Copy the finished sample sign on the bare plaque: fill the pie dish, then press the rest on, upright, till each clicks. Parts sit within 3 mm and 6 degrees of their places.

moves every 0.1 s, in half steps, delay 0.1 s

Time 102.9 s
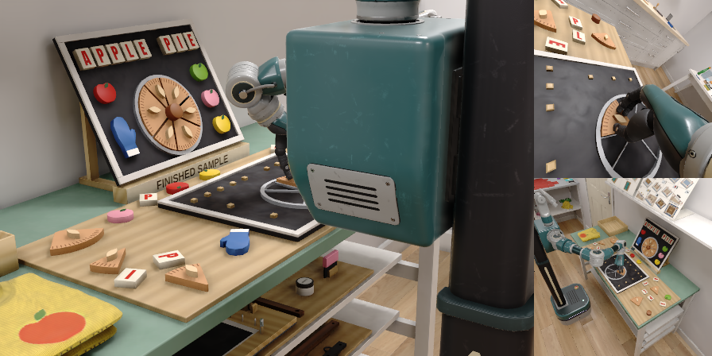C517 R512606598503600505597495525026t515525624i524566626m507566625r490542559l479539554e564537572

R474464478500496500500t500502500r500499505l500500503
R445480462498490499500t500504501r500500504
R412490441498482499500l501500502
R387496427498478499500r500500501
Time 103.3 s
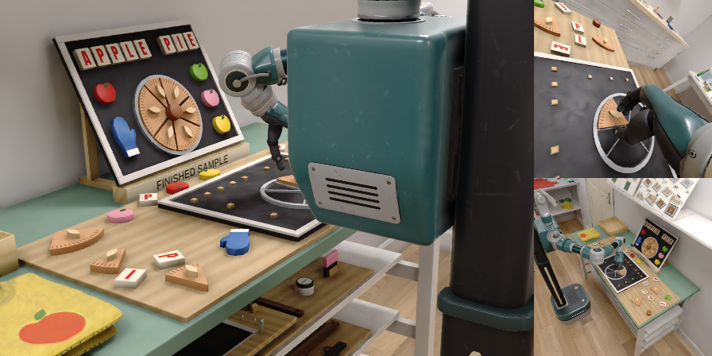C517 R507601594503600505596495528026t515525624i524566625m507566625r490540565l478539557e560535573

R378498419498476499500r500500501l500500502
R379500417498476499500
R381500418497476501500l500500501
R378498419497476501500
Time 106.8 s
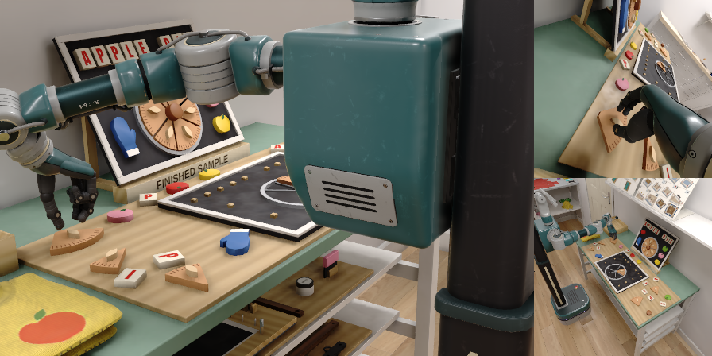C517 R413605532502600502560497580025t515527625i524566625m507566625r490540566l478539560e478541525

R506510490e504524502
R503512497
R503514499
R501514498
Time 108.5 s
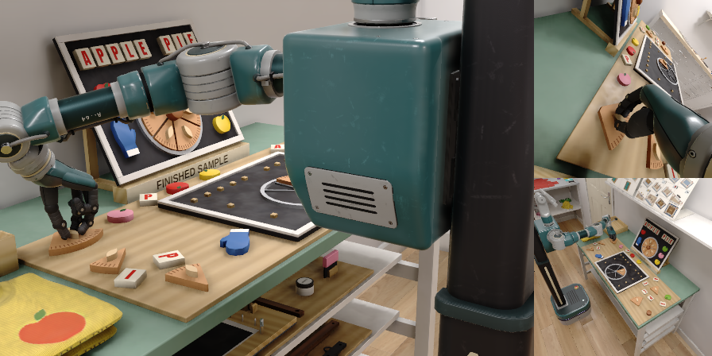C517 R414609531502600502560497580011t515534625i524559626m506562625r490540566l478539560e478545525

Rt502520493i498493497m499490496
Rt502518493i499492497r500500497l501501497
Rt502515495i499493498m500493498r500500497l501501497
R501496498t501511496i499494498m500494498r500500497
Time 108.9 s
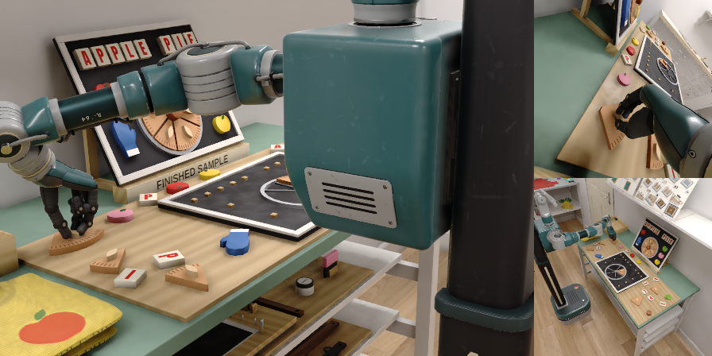C517 R414609531502600502560497580007t515537624i524559625m506559625r490540562l479539556e478545525

R501478498r500500497l500500498
R504458500r500500497l500500498
R518444508502508501500l500500498
R541444517502522501500
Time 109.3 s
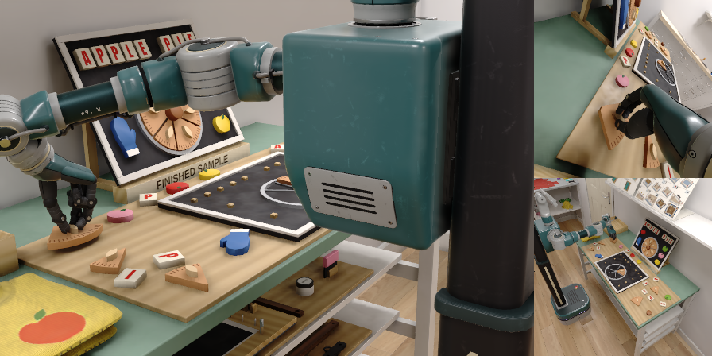C517 R414604531502600502560497580008t515536624i523559625m506559625r490540559l479540553e479541527

R572458535500542500500r500501498l500501499e535458562
R601476549498558499500t501514495i499493498
R617488558498568499500t501516494i499492497m500493496l500501499
R619496556498570499500t501517494m500492496r499501499l500501499
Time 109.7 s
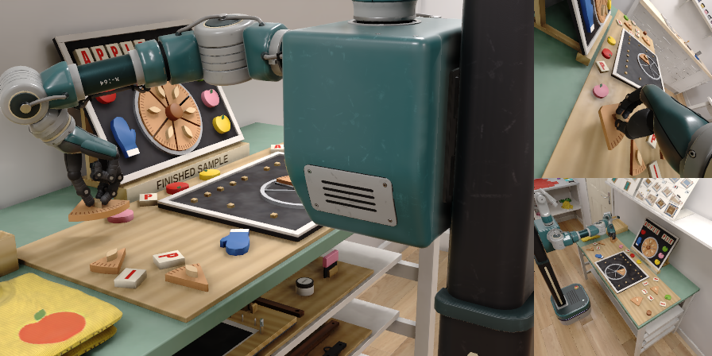C517 R430596539502600502582498557007t515537624i524559625m506559625r491541557l479541552e490534543

R618498554498570499500e575436568
R618500554498568499500r499502499e576418556
R618496554498570499500e585438555
R620500555496570498500e602476562
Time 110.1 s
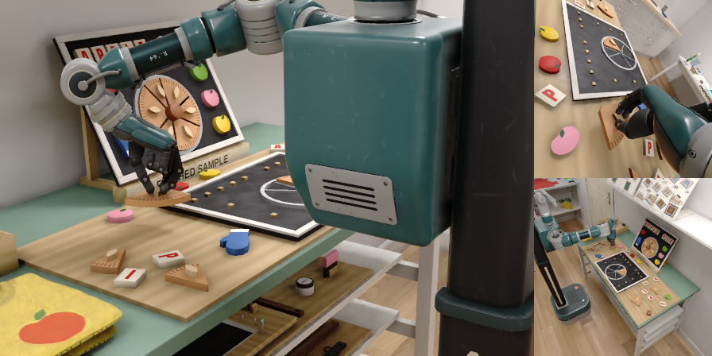C517 R454596551501600501599499512007t515537624i524559625m506559625r490542556l478542551e507521557

R619500556496570498500
R619500556498570499500
R618500556498568499500
R618498556498568499500t502515495
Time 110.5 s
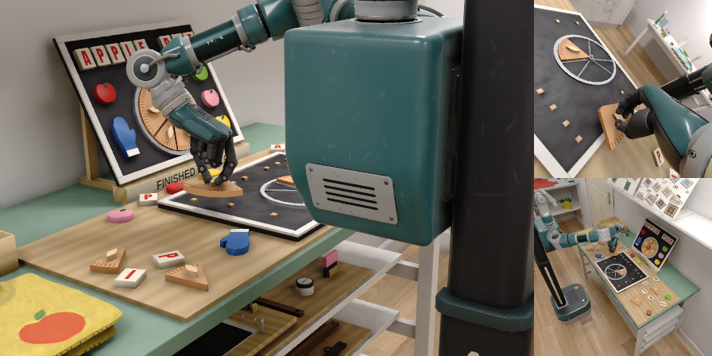C517 R478596563501600499593499463007t515537624i524559625m506559625r490543556l478542551e532521568

R616500555498568499500t501511496i499495498m500495498
R611504551498566499500
R582516537498548499500t501512496
R546524519498528499500
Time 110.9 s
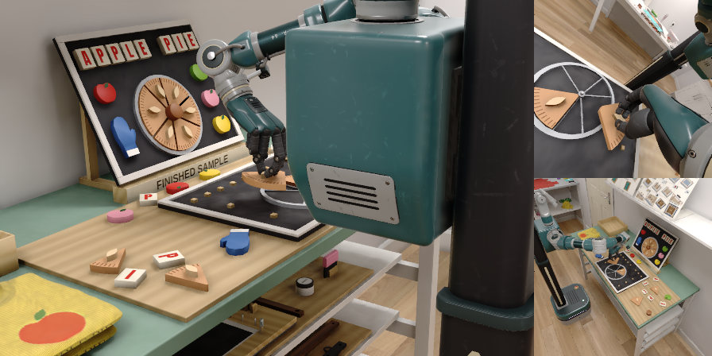C517 R499597574500600497570498429008t515536624i524559625m507559625r490543556l478542551e553523572

R517522507t501514495i498493498m499493497
R506510502501504498500t501512496i499494498m499494497
R503502499
R503500497i499494498m500494498
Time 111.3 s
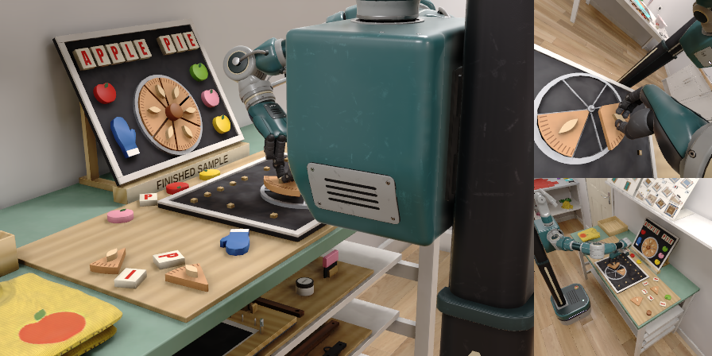C517 R505601577500600497560497420008t515536624i524559625m506559625r490543556l478542551e559526572

hold
hold
hold
hold
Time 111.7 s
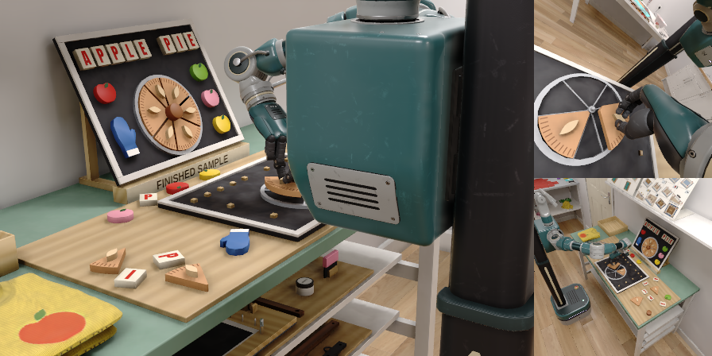C517 R505601577500600497560497420008t515536624i524559625m506559625r490543556l478542551e560526572

hold
R499498497
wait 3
R502504501496496509500
R505510504490494518500
R507512505489496517500
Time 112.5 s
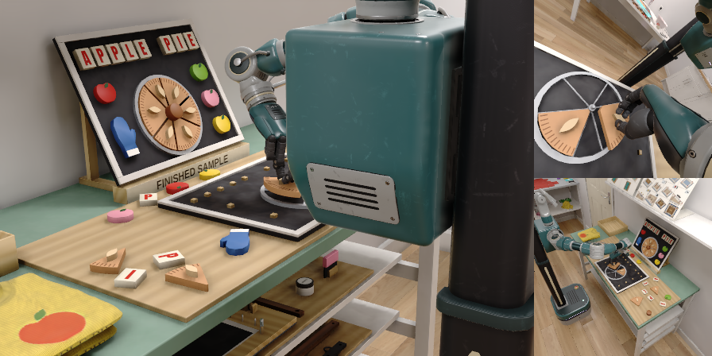C517 R505602578494600493562498421008t515536624i524559625m506559625r490543556l478542551e561527572

R506510502493498512500
R503508499
R502508496499500502500
R503504499
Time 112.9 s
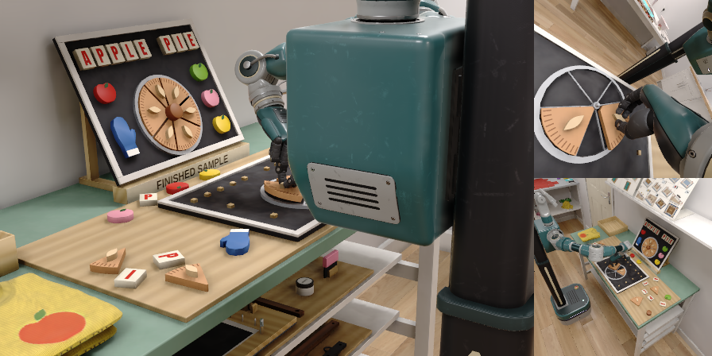C517 R506605578489599490563499422008t515536624i524559625m506559625r490543556l478542551e563528572

R504502500
R501504498505500493500
R496508494510500487500
R494508493511500485500
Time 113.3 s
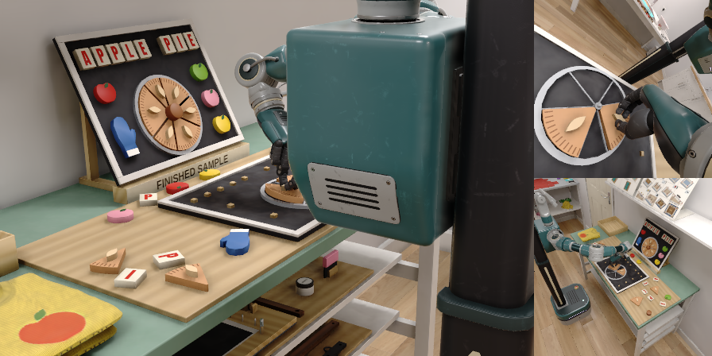C517 R506606578493600493562498422008t515536624i524559625m506559625r490543556l478542551e561528572

R496506494509500489500
R498502495
hold
Rt501513496m499493496
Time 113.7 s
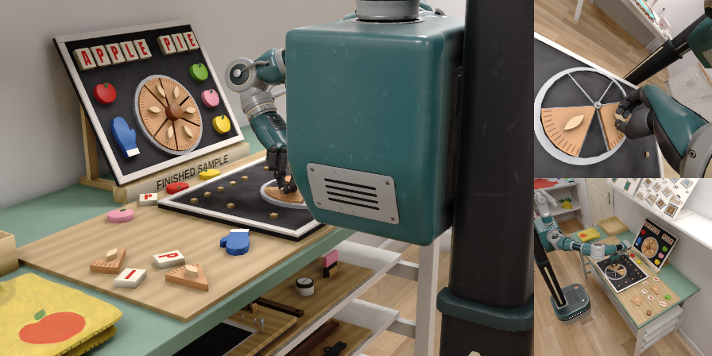C517 R506607578498600497562498422007t515536624i524559625m506558625r490543556l478542551e559528572

Rt501515495i499493498m499492496
Rt502517494i498492497m500491496
Rt501511496i499495498m500494497
Rt501509497i499496499m500495498
Rt500503499i500498500m499498499
Rt500499500i500501500m499500500
Rt500499500i500501500m500501500
R502498496t500499500i500502500m500502500
Rt500498500i500502500m500503500
Rt500494500i500505500m500505500r500499501l500499501
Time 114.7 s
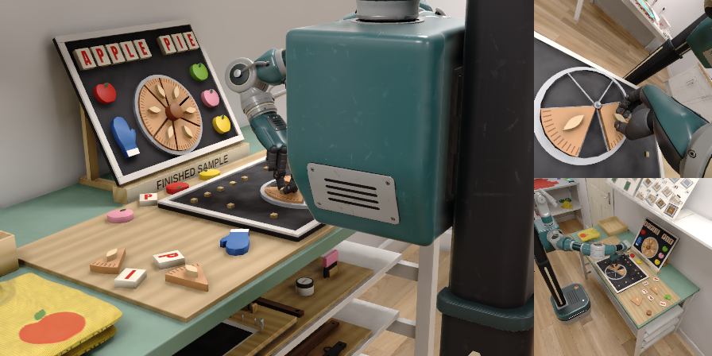C517 R506607578498600496562498422011t515534624i524561625m506560625r490543556l478542551e559528572

Ri500504500r500499502
R501494498m501503500r500498506l501498505
R501478498r500499504l501499504
R499462493500498500500t500499500
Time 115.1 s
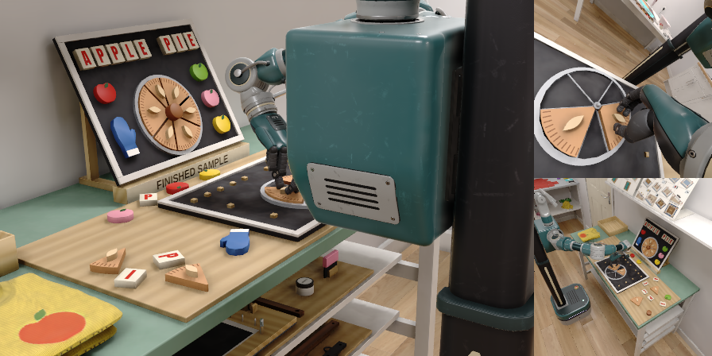C517 R506606578498600496562498422022t515529624i524565625m506565625r490541560l478540554e559528572

R489466469500486500500r500500502l500500502
R476482442502472501500
R458492413503456499500r500500502l500500502e451482499
R448496391503444499500r500500502e430478497
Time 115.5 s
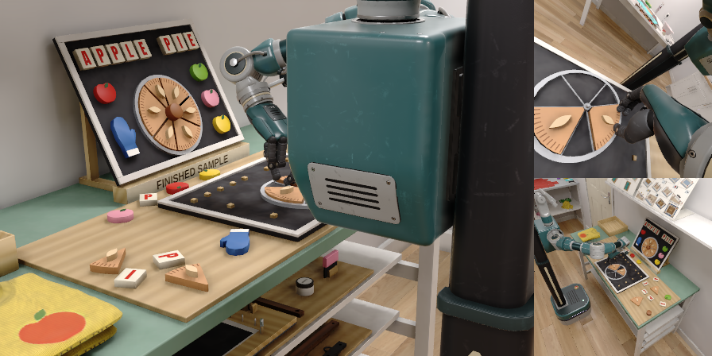C517 R504601572498600497570499428023t515528624i524565625m506565625r490541562l478540557e558526572

R444498379502438501500r500500502l500500502e410484493
R445498377500436500500r500500502e401488487
R447498378500436500500r500500502l501500501e392488479
R446498380500438500500e387490470
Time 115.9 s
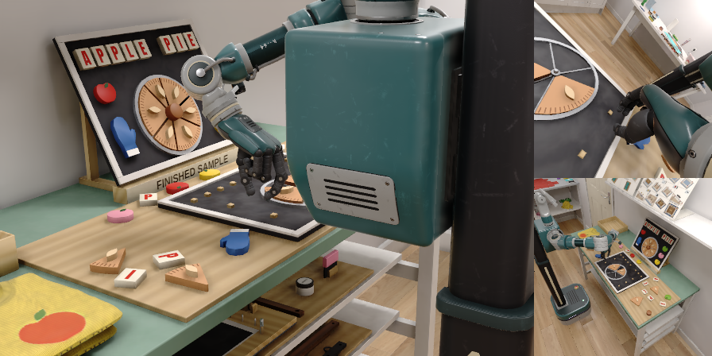C517 R491600546500600498595499469023t515528624i524565625m506565625r490541565l478540559e535521569

R444498379500438500500e378488455
R444498379502438501500l500499501e374492443
R444498379502436501500
R447498378501436498500
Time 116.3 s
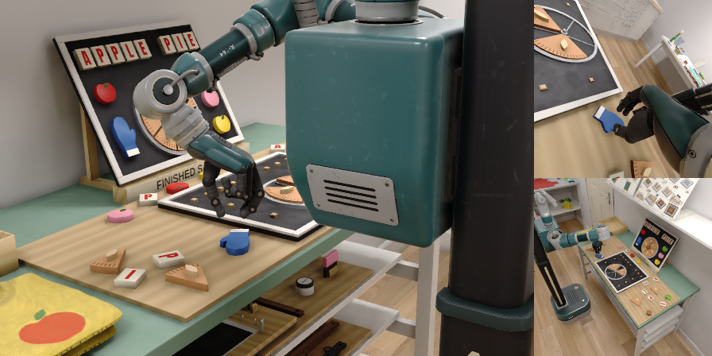C517 R480600522501600500599499513023t515528624i524565625m506565625r490540566l479539560e509519558

R446498380501438498500
R448502385500442500500
R464512415500456500500
R480522450502474501500
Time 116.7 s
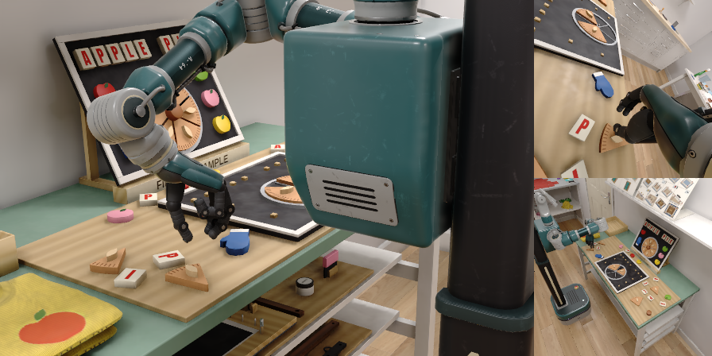C517 R469601498503600501584497554023t515528624i524565625m506565625r490540566l478539560e489521540

R491520479500490500500
R498512490499496502500
hold
hold
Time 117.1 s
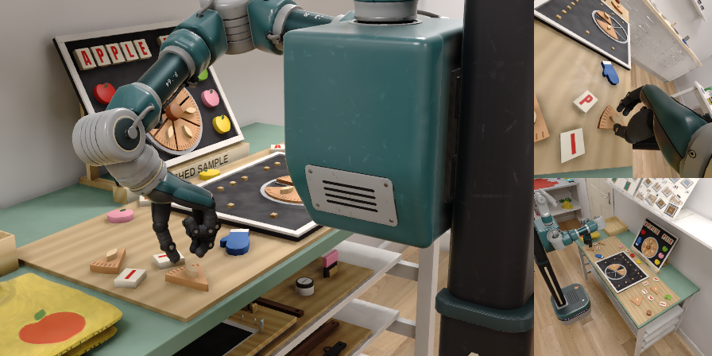C517 R467604493503600501580497560023t515528624i524565625m506565625r490540566l478539560e486523537

R501498498500500500500
hold
hold
R506506496
R509512495
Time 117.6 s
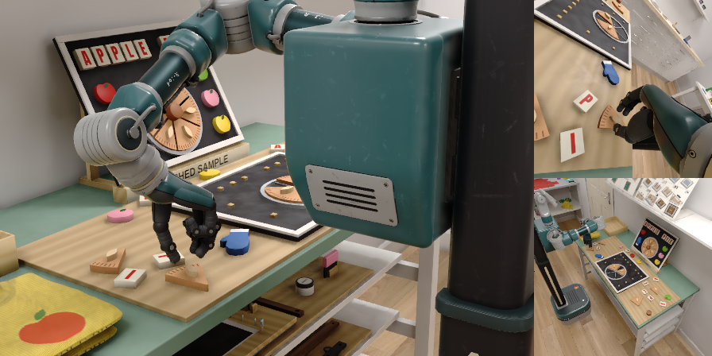C517 R468604493502600501580497560023t515528624i524565625m506565625r490540566l478539560e486523537

R507512494
R502510496
R502514496
R501518498
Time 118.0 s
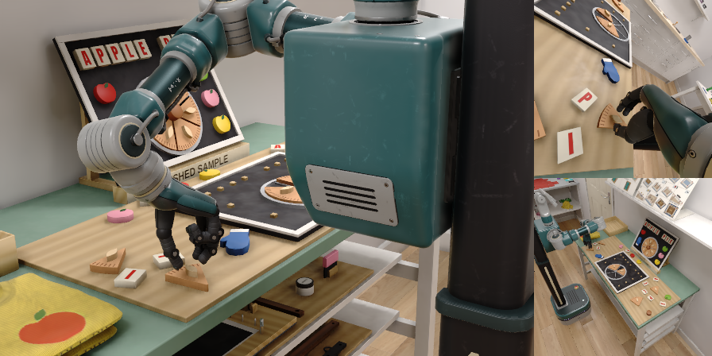C517 R468607493502600501580497560023t515528624i524565625m506565625r490540566l478539560e486525537

R501518498
R501514498
R501508498
hold
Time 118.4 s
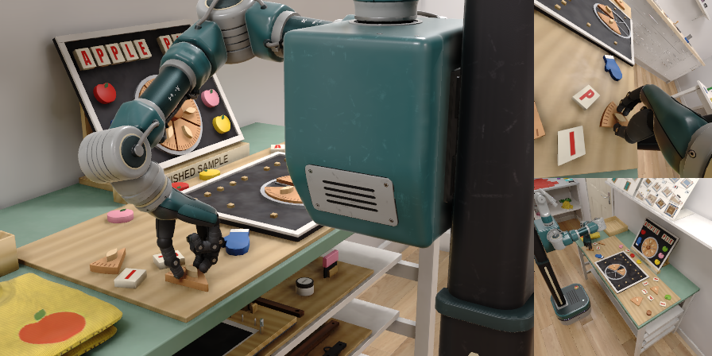C517 R468610493502600501580497560023t515528624i524565625m506565625r490540566l478539560e485527536

hold
Ri500501500
hold
R503502499
hold
Ri500501501
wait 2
R501500498t500502500i500499500m500498500
R501498498t500504500i500495500m500496500
Rt500504500m500496500
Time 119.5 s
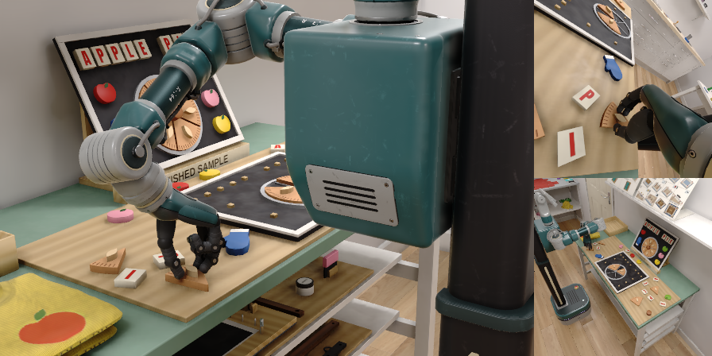C517 R469610493502600502580497560021t515529624i524564625m506564625r490540566l478539560e485527537

Rt500504500i500495500m500496500
R502500496t500499500i500495500m500496500
Ri500500499m500496500
Rt500504499i500498499m500499500
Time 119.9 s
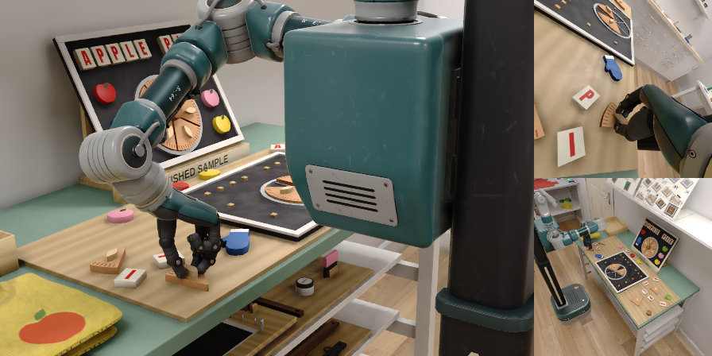C517 R469610493502600501580497560014t515530625i524559626m506560625r490540566l478539560e485527537

Rt501513497i499496499m500498499r500500498l501501498
Rt502516496i499493499m499497498r500500497
Rt502514496i499493498m499495497r500500497l501500497
Rr500500497l501500497
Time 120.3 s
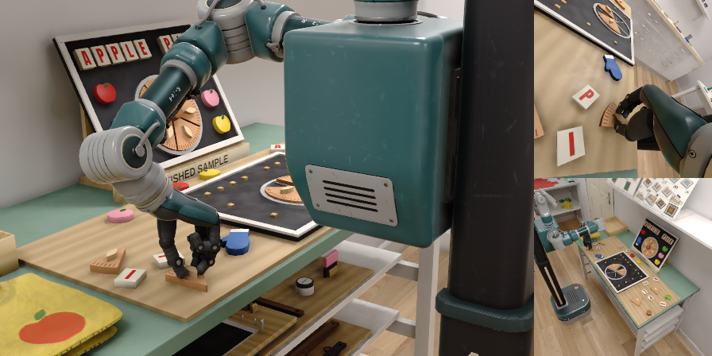C517 R469610493502600501580497560011t515533624i524559626m506559625r490540564l479539558e485527537

Rt501511497i498493498m500495499r500500497
R501498498m500495499r500500497l500500498
R501480498t501512496i498492497m500495498r500500497l500500498
R502460501502502501500i499492497l500500498
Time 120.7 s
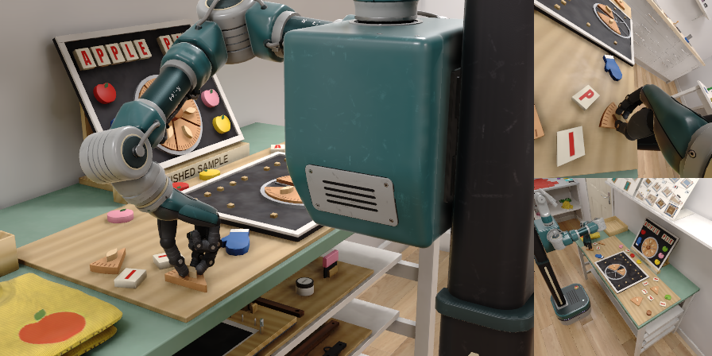C517 R469610493502600501580497560008t515535624i523558626m506557625r490540560l479539555e486526537

R508448508502512501500t501513496r500501497l500501498
R514450519500526500500l500501498e528468527
R523460533499544497500e542474544
R529470545499558497500t502514495r500501499l500501499
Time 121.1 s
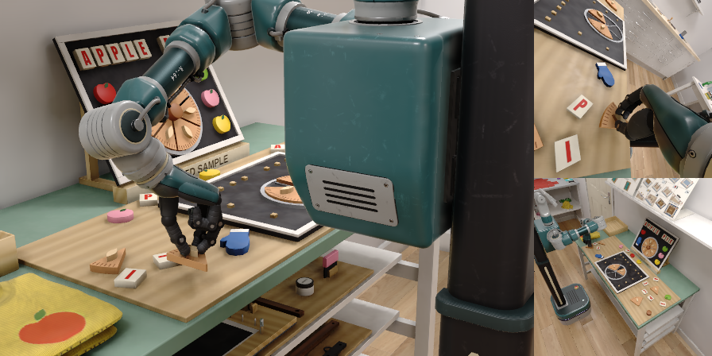C517 R470600496502600502587497550007t515535624i524557625m506557624r490541557l478540552e491519542

R533482551500566500500i498492497m500494497
R535490551500568500500t502515495r500501499l500501499
R534498549501566498500i498491497r499501499
R534500549501566498500
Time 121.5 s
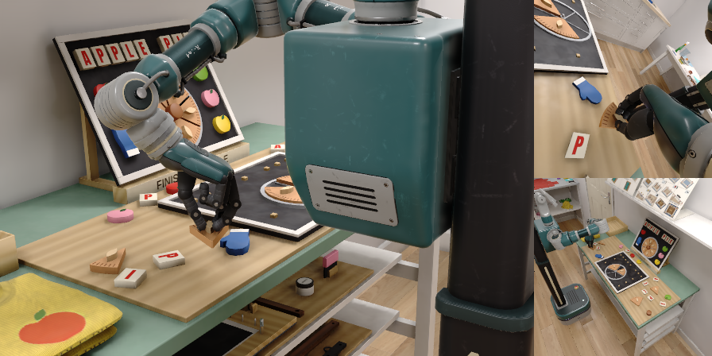C517 R477596507503600500600497506007t515535624i523558625m506557624r490542556l478542551e506519555

R534500549501566498500t502516494
R534498549500566500500r500501500
R534500549500566500500e591500540
R534500549500566500500i498490496
